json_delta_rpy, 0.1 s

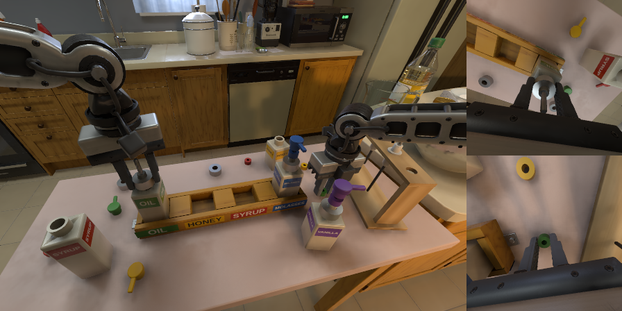R 407 -325 17, 0 0 -100, 0 -100 0, 21. L 415 100 146, 0 0 -100, -21 98 0, 36. Base. Camera 123 -18 424, 75 -16 -64, -21 -98 0

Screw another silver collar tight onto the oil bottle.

{"right": {"grip": 0.15}, "left": {"rotation": {"roll": 0.0, "pitch": 0.0, "yaw": -11.7}, "grip": 0.28}}
